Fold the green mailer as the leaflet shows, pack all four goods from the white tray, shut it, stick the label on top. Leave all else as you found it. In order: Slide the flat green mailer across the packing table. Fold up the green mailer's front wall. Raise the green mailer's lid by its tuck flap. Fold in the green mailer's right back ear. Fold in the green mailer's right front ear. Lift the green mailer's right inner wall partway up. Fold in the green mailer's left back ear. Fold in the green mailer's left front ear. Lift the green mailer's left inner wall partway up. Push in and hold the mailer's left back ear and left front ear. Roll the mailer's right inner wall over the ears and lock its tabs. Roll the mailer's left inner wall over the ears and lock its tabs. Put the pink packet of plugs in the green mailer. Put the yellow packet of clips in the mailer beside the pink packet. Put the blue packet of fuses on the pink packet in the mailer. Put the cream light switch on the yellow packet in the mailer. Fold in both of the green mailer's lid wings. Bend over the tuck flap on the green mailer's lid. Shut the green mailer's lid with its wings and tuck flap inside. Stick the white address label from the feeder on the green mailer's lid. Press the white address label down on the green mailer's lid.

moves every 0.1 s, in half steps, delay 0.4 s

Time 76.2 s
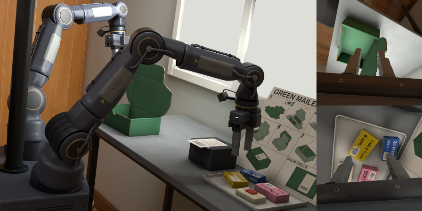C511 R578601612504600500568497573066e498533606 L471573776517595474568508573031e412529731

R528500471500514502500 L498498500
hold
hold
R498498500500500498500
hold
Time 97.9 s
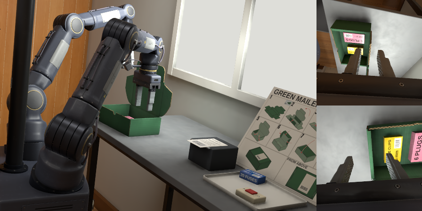C511 R498598709500600501440500580063e472528639 L476573780518594471580503559031e418534736

R603506410498550500497
R605506414498554500497
R606506416500554500497e523510494
R607508413500554500500
R605508414500552500500
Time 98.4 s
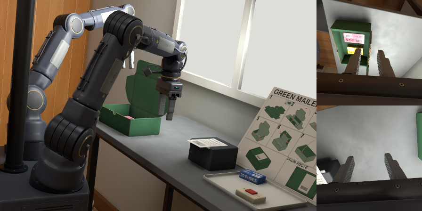C511 R519597679500600501464500593057e475522616 L476573780518594471580503559031e418534736

R605508414500552498500
R605508414500552498500
R605508414500554498500
R605508414500554500500
R598506419500550500500
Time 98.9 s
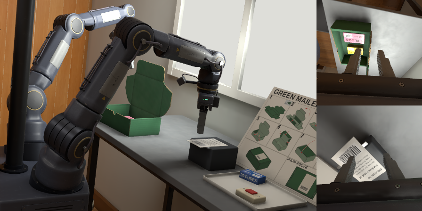C511 R549599656499600500514500599054e483525614 L476573780518594471580503559031e418534736

R591506426500546500500
R577506437500538498500
R557506452500528498500
R530500475500516498500
hold
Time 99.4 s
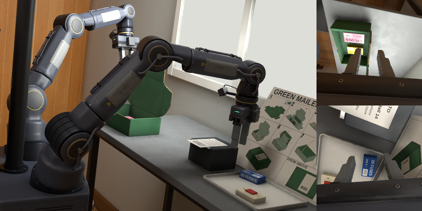C511 R577601634499600500559500581054e499535615 L476573780518594471580503559031e418534736

R498498498
hold
R498502498
R498520500
R498542498
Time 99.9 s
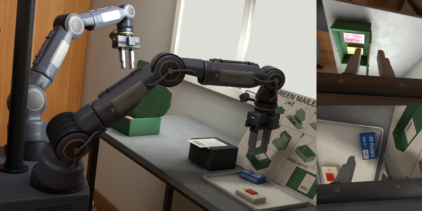C511 R587602625500600500573500569054e509545614 L476573780518594471580503559031e418534736

R497560496
R497568496
R497560496
R497546496
R498524498
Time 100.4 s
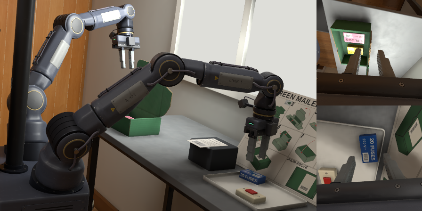C511 R587609625500600500572500569054e509545614 L476573780518594471580503559031e418534736

hold
hold
R498498498500500500497
R500498498500500500497
hold
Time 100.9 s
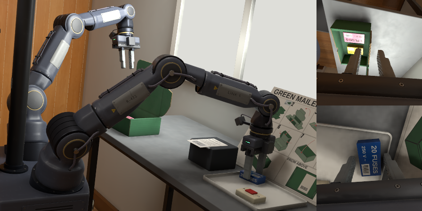C511 R587621625500600500572500569054e510546615 L476573780518594471580503559031e418534736

R498498500
R498498500500500500497
R498498498500500500497
hold
R498498498500500500497
hold
R498498500500500500497
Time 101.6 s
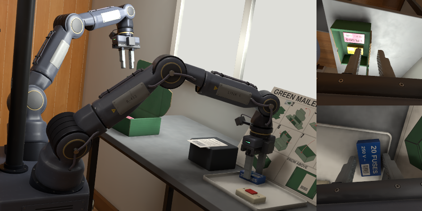C511 R587621625500600500572500569051e511547615 L476573780518594471580503559031e418534736

hold
R498500500500500500497
hold
R500500498500500500497
hold
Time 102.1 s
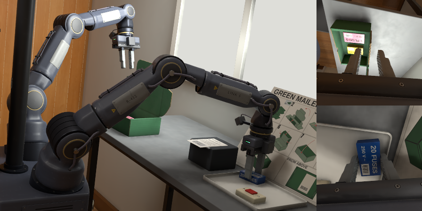C511 R587621625500600500572500569042e511547615 L476573780518594471580503559031e418534736

R498500498500500500497
R498500498500500500497
R498500498500500500497
R498500498500500500497
R498500498500500500497
R498500498500500500497
R498494500500500500497
R498470500500500500497
R498438500500500500497
R494408503502498498497
R482392511502492500497
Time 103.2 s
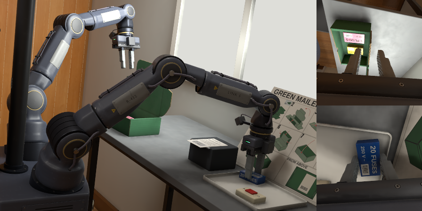C511 R587621625500600500572500569040e511547615 L476573780518594471580503559031e418534736

R450414539500476500497
R419444564500460500497
R400472579500450500497
R392490583500446500497
R392498585500448500497
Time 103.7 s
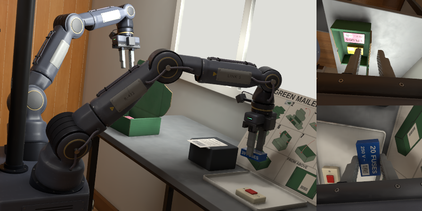C511 R584601627500600501569500572040e507543614 L476573779518594471580503559031e418534736

R391498587500446500497
R392498585500446500497
R392498583500446500497
R394498582500448502497
R390498585500448502497
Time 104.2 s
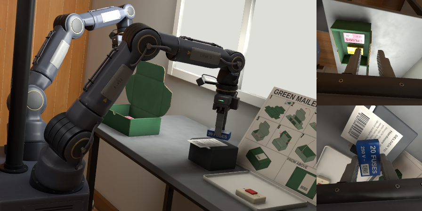C511 R557596649500600500529500596040e489528613 L476573780518594471580503559031e418534736

R392498585500448500500e471492523
R394498584500448500500
R397498590500452502500
R404500593500460502500
R413502601502470500500
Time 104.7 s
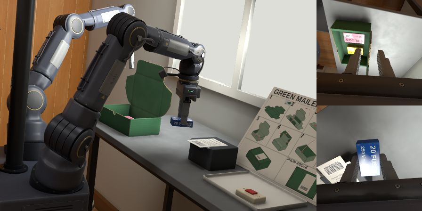C511 R528596672500600500479500598040e478523613 L476573780518594471580503559031e418534736

R423504608502478500500
R430506617500486500500
R440508617500494500500
R441508623
R447508618
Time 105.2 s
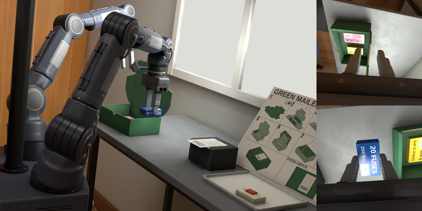C511 R502596699500600500444500583040e473523625 L476573780518594471580503559031e418534736

R451512609
R455514599
R466530575
R479558544
R493568519
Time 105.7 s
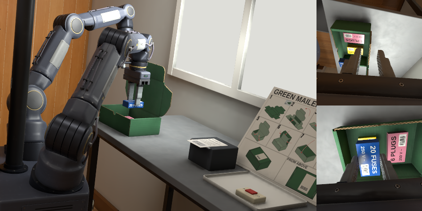C511 R486599732500600499440501580040e468536653 L476573780518594471580503559031e418534736

R499556504
R500534498502500500514
R499514496
hold
hold
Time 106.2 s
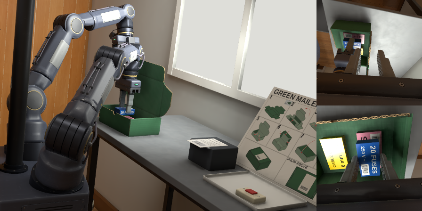C511 R480612746500600499440501580040e465553669 L476573780518594471580503559031e418534736

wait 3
R500498498
hold
hold
R501462496
R504428487
R517420457
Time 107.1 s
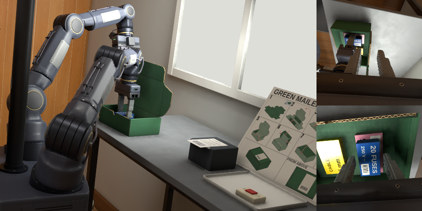C511 R480615746500600500440500580054e465553669 L476573780518594471580503559031e418534736

R532434422
R544458396
R551478380
R551488378
R551490378
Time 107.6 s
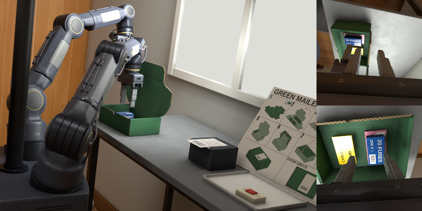C511 R482602741500600500440500580054e465548665 L476573780518594471580503559031e418534736

R553490378
R553492380498504500508
R559494381498514500500
R564498386500524500500
R570502385500536500500
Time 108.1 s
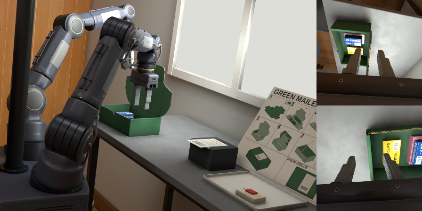C511 R496597709500600501440500580054e471527637 L476573780518594471580503559031e418534736

R575504386500544500500
R573506391498546500500
R575506388498548500500
R575506390500548500500
R577506390500546500500
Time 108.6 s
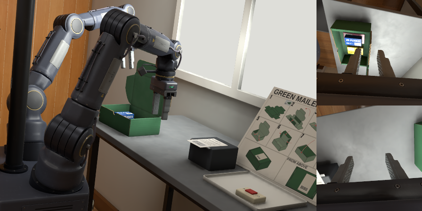C511 R514597678500600501458499591062e473521613 L476573780518594471580503559031e418534736

R575506392500546500500
R574506393498546500500e511504490
R575506388498548498500e516506497
R575506390500546498500
R575508390500546500500
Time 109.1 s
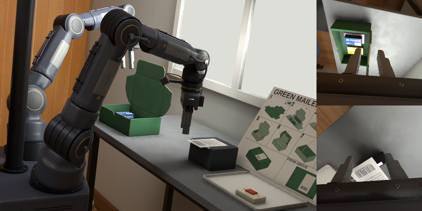C511 R534599648499600501501499600062e475520601 L476573780518594471580503559031e418534736

R575508390500546500500
R575506392500546498500
R574506393500546498500
R568506398498544500500
R565506404498540500500
